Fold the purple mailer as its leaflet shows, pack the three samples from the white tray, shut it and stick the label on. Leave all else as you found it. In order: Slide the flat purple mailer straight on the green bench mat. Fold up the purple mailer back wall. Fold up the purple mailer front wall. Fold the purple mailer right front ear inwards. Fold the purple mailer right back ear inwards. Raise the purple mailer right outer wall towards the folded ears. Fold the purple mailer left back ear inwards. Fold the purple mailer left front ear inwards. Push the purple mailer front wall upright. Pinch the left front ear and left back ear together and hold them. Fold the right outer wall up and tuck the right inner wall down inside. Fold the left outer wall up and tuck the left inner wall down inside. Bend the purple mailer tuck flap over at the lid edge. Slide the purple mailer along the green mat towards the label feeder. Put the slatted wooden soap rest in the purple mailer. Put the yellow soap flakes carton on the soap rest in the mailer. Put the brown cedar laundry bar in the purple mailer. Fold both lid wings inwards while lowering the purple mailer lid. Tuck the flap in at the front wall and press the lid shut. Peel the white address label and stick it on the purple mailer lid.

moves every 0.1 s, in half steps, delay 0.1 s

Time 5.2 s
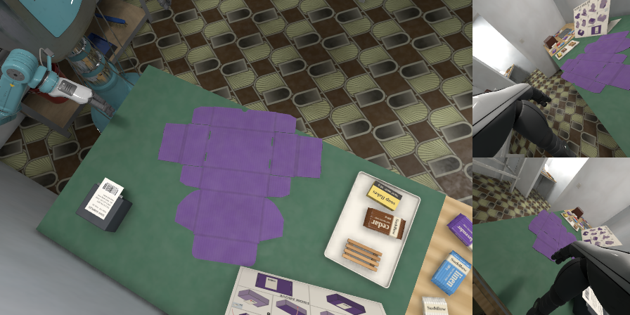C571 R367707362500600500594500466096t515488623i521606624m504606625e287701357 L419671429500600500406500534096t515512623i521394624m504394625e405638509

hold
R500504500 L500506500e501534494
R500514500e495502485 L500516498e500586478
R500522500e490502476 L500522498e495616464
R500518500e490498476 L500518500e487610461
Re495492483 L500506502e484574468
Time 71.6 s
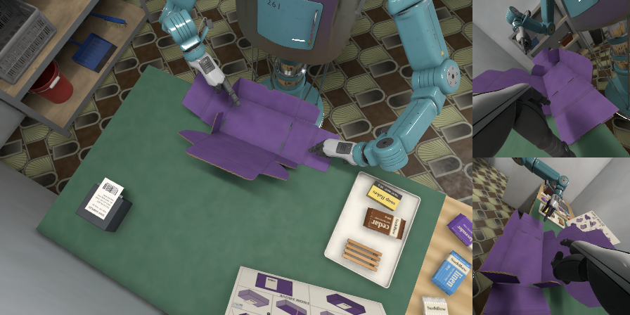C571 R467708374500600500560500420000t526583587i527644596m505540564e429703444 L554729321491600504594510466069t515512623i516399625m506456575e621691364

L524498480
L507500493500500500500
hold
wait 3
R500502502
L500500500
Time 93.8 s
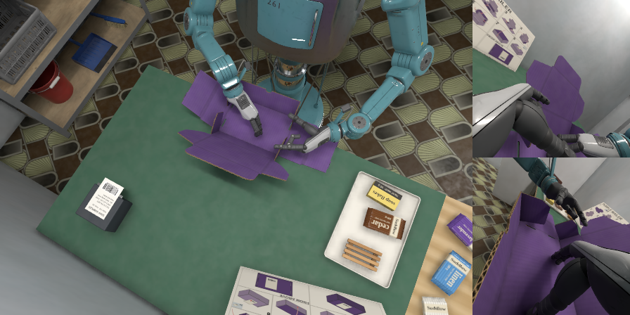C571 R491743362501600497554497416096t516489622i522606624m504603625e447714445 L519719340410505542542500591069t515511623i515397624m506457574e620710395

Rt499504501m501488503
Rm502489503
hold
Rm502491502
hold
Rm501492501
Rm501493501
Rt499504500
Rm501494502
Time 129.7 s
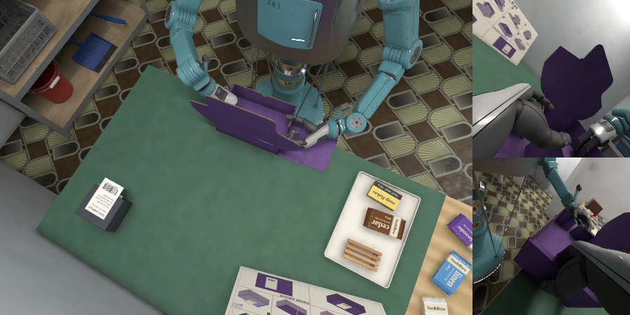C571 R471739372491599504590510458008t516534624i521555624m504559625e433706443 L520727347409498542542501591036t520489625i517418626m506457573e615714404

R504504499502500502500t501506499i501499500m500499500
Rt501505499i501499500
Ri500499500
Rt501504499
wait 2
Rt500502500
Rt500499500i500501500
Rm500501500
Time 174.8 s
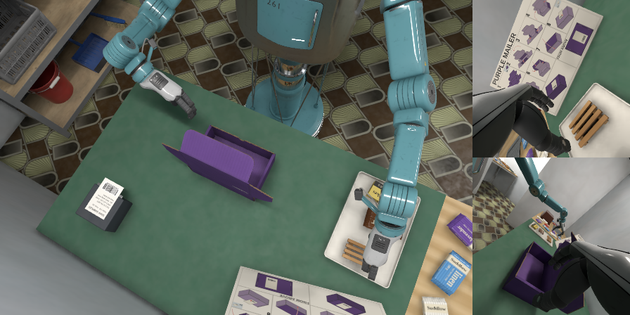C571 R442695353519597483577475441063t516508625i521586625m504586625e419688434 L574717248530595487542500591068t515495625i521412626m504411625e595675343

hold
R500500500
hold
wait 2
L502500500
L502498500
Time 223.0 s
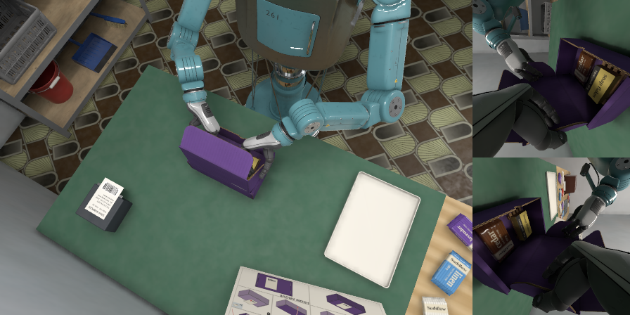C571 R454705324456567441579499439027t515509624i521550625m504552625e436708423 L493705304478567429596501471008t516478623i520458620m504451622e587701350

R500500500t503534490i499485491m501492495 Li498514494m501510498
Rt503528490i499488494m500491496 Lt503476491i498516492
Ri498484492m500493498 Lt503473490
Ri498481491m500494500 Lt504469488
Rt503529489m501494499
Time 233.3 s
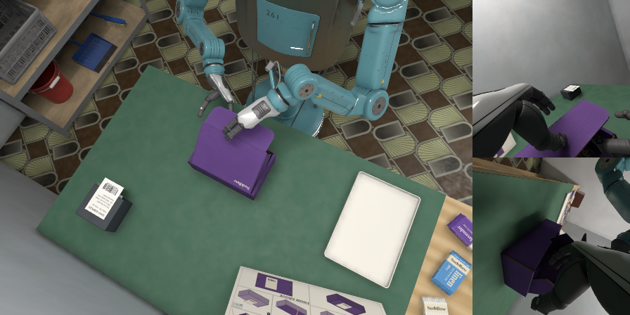C571 R460719354450539423584500446070t516504624i521589625m504590625e434719465 L482696335450587498564539567049t515485624i521421625m504421625e580708357

R444488524526502470500 Lt501501500
R455494512524498470500
R465500499522496470500
R475502493523494468500
R480502488521492467500
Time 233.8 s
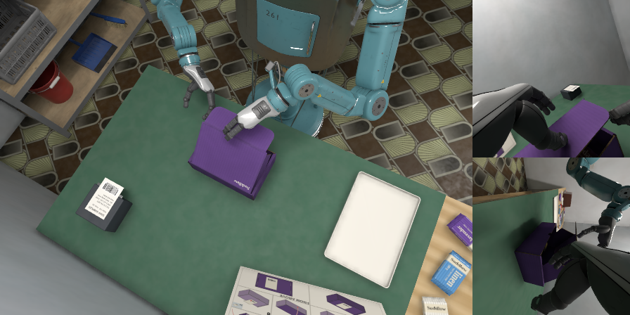C571 R448717361465566434583490446070t516504624i521589625m504590625e418705468 L482696335450587498564539567050t515486625i521421625m504421625e580708357

R482504486519490467500
R485506485519488467500
R485506485519488467500 Lt499500500
R485506483519490467500
R485508483519490467500
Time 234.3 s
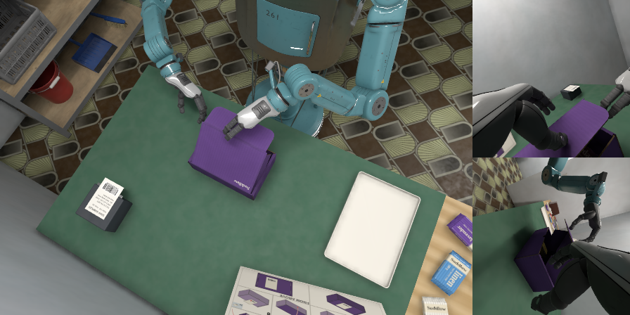C571 R444719357493584446583474450070t516504624i521589625m504590625e412698462 L482696335450587498564539567050t515486625i521421625m504421625e580708357

R485508485521490467500
R483508484519490467500
R483508482519490467500
R487510481518490469500
R500514478517490473500
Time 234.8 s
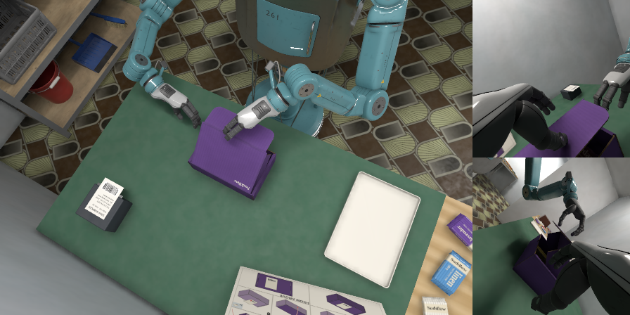C571 R440721354525589462577458451070t516504624i521589625m504590625e414700451 L482696335450587498564538567050t515486624i521421625m504421625e580708357

R513518474515492476500
R525522476
R528524481503500496500
R520526490 Lt500499500
R507528495
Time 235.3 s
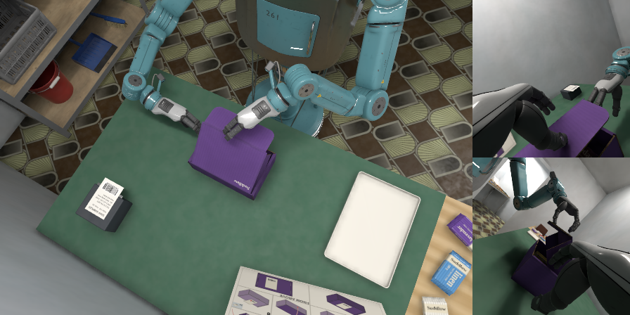C571 R445726348541587472572450451070t516504624i521589625m504590625e419702440 L482696335450587498564538567050t515486624i521421625m504421625e580708357

R500530500
R500526502 Lt500501500
R500524502 Lt500501500
R502522500m500496501
Ri500497501m500494501
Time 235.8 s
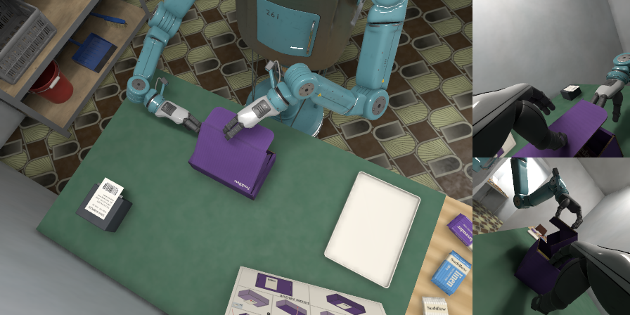C571 R445730348542585470571448452073t516504624i521591625m504593624e420704439 L482696335450587498564539567049t515485624i521421625m504421625e580708357

hold
Ri500496501m500493502 L498502498
Rm500492502 L501512496
Ri500495500m500491502 L501522496498500502500
Rm500491501 L498528491
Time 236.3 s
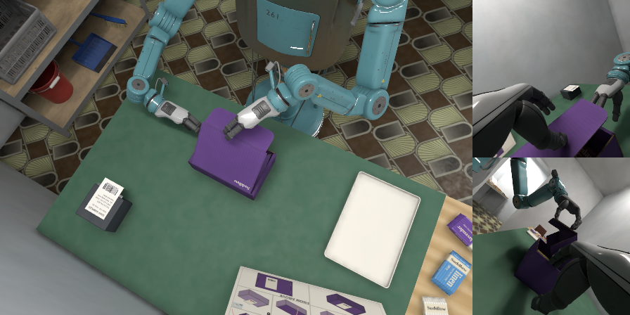C571 R445730348543585470570447452073t515504624i521591626m504593625e421704440 L482697335450587497564539567049t515485624i521421625m504421625e580709357

Rm500490501 L496528489498500502500
Ri500496500 L493528484495500505500
Rm500490501 L493528484492500509500
Rm500489501 L493528484
L491528484
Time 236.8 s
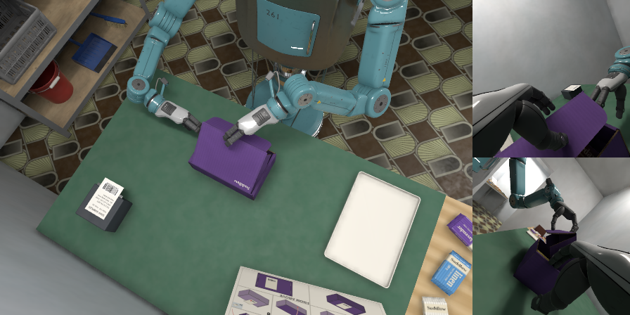C571 R445729348543585469570447452071t515504624i521589625m504592625e421704440 L481703332446584494562544565050t516486624i521421625m504421625e583712361

L490530486500500498500t498500500
Rm500489500 L494532489t498499500
Rm500488500 L497532493498500502500
Ri500498501 L500534498495500505500t498498499
Rm500488500 L504534503490500510500t497497499
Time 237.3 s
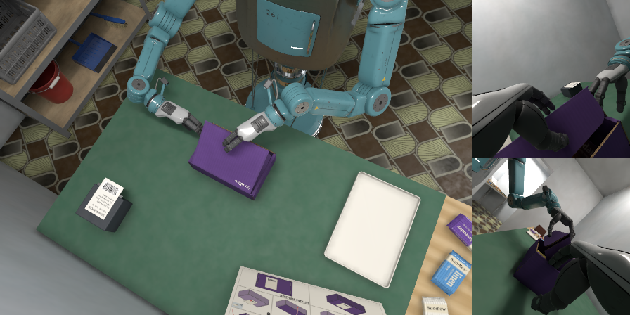C571 R445729348543585469570447452070t515504624i521588625m504591625e421704440 L480710330446584493562545564051t516488625i521421625m504421625e584714363

Rm500487500 L505532507485500513500
Ri500499500 L506528509483500515500t497497500
L504524509485500513500
Rm500486500 L503516505490500508500
Rm500486499 L500508500t498498500
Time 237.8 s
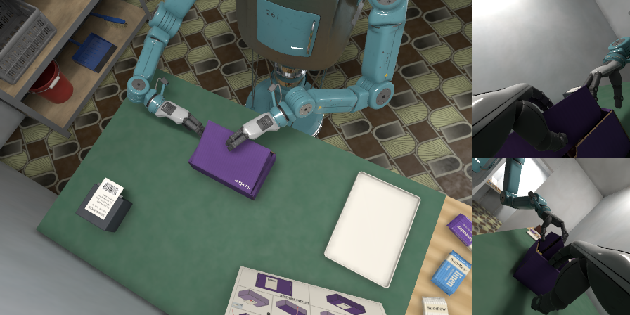C571 R446729348543585469570447453070t515504624i521588626m504591625e421704439 L481717333437576484556559558051t515486624i521420625m504420625e590720373

hold
Lt498498501
Ri499500500m501486499
R500524500 L498502498502500500500t498501500i500497500m500499499
Ri500501500m501485500 L498502498507500493500t498508500i500491500m500492499
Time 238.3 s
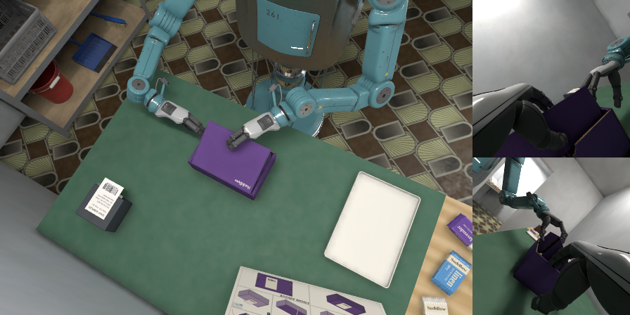C571 R445729348543585469570447453070t515504624i521588626m504590625e421704439 L482717333437575483556560558051t515486625i521420625m504419626e591721374

L499502496512500488500t499511500i500491500m500489500
Rm500485499 L499502496515500485500t499511500m500492500
L498500498518500483500t499507499m500497500
Rm500484499 L500498502522500480500t501501499m500501500
R502520500 L502498502525500476500t502498500
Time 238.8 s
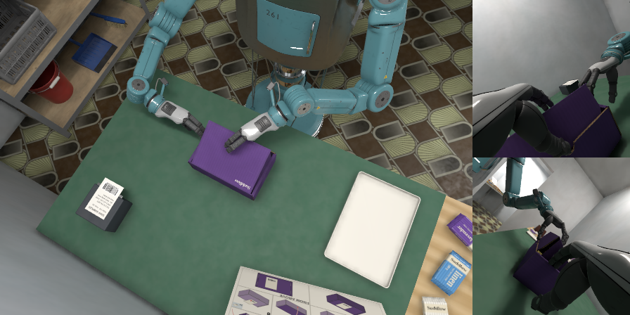C571 R445729348543585469570447453070t515504624i521589626m504591625e421704439 L482717333446584493562545564073t513498624i521411625m504409625e588718369

R502506500i500501499 L503504505523500478500
R500488502m500484499 L505514507520500481500
R486472508 L506524509515500487500m500504500
R471458515504502503500m500495499 L506528511510500490500m499505500
R462452515505512505500i500500501m500510501 L506530511m499506501
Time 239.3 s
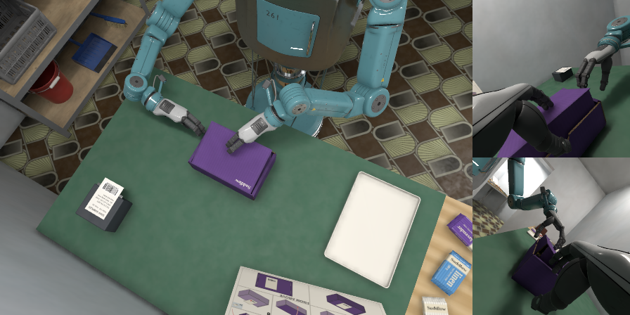C571 R444725349542586472571450451063t515504624i521589625m504575624e419702440 L483719335460591508567523570072t515496625i521411625m505407625e583714363

R462454509509524508500m500513501 L506530509m499507501
R469462500513530509500m500510501 L505526505m499507500
R477470493513534509500m500505500 L502522502
R482474488513534509500 L500518500m500505500
R482476488513534509500 L502514500m500504500
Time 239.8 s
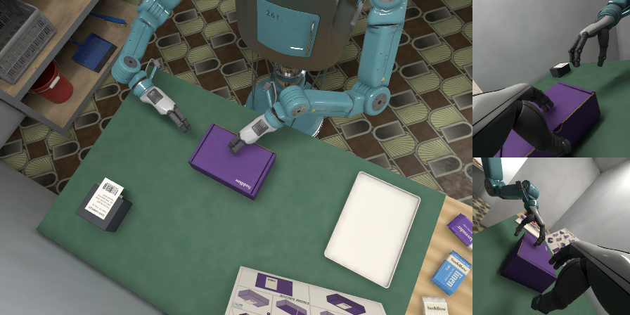C571 R435715349528592472560460431069t515505624i521589626m504589626e413696446 L484725337461592509568521570070t515496625i521411625m504411625e585715365

R482476486513536509500 L502512500
R482478488511536508500
R480478488509536508500
R480480490507538507500
R478480490503538507500 Lm499503501
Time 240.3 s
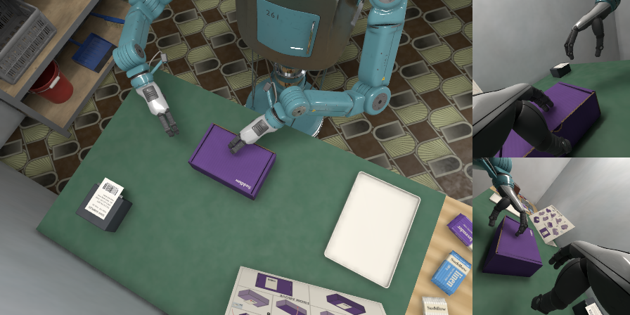C571 R429709346512596474537472411070t515505624i521589626m504589625e409691447 L484725337461592508568522570070t515496625i521411625m504411625e585716366

R477484492499538504500
R475486491497538504500
R475488491495538503500
R475488493493538505500
R474490495491538504500 Lm499502500
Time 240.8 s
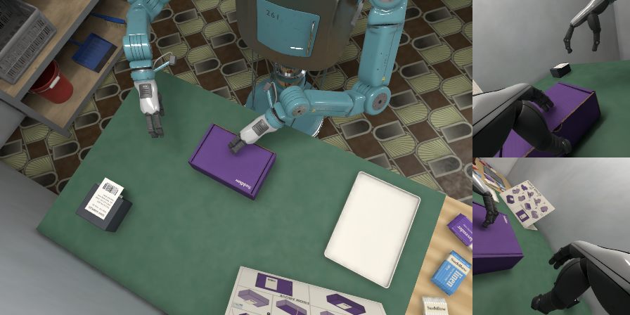C571 R423705344499596471505471404070t515505624i521589626m504589625e408690448 L485725337461592508568523570070t515496625i521411625m504411625e585716366

R474494495489536502500
R473494493487536504500
R475494493487536504500
R474494495487536504500
R474494495487536504500 Lm500502501
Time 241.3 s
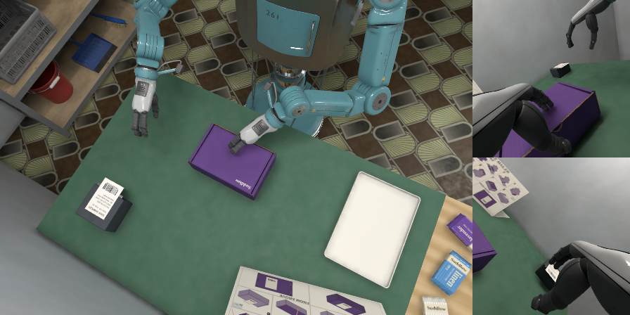C571 R415702343485592464475461412070t515505624i521589626m504589625e411694448 L485725337461592508568522570070t515496625i521411625m504411625e585716366

R473494495487536504500
R473494493487536504500
R475494493487536504500
R477496493489534504500 Lm499502501
R481496494491528502500
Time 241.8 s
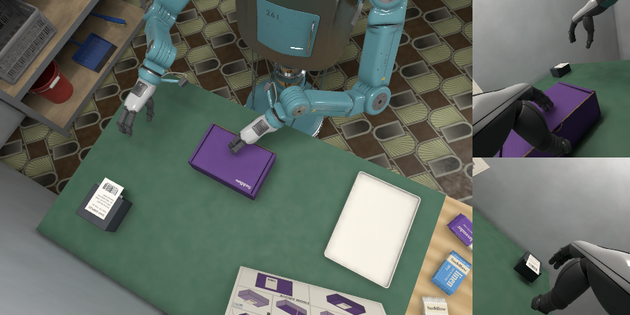C571 R408700341470587460449450430070t515505624i521589626m504589625e417701443 L485725337461592508568522570070t515496625i521411625m505411625e585716366

R487498495495516503500
R494500499498506502500
Lm499502501
hold
L500508500t500501500i500499500m499501501
L500494500498500502500m499500501
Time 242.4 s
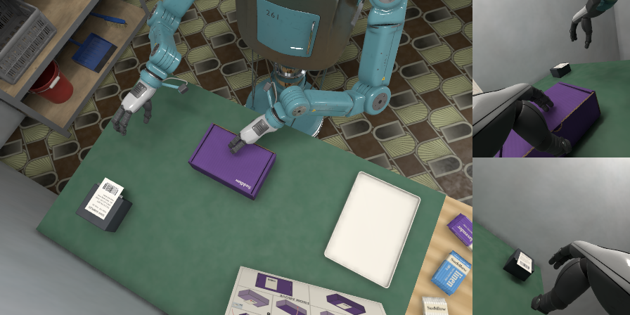C571 R406700341464585461443447437070t515505624i521589626m504589625e420703440 L485725337461592508568522570070t515496625i521411625m504411625e585716366

L502478498493502507500
L507466485488510510500
L514464472484520507500m501499499
L518468459483528503500
L519474453482530501500
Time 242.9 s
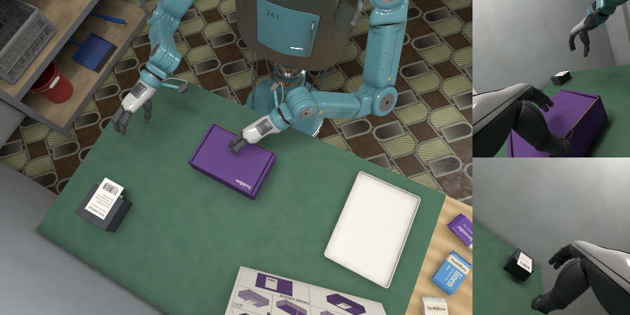C571 R406700341465585461443447437070t515505624i521589626m504589625e420703440 L486718333457590504573532560071t515497625i521410625m504411626e589714363

L520476451482532501500
R500500500 L520476451484532501500
L522476451484532501500
L522476451482532501500
L520476451482532501500
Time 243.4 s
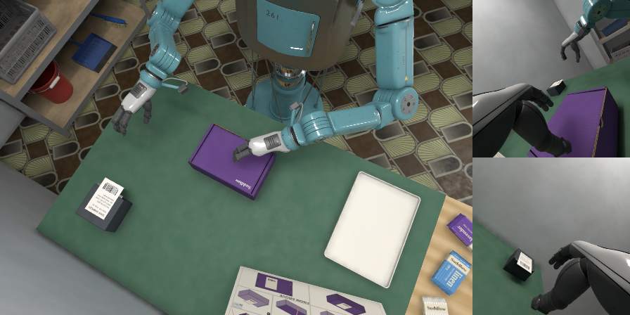C571 R405700341465585461443447437070t515505624i521589626m504589625e420703440 L492712320457590501586540531072t515497625i521410625m504410625e596701352

L519476453483532503500
L519478457484528501500
L515480464485524501500
L508488479492514500500
hold
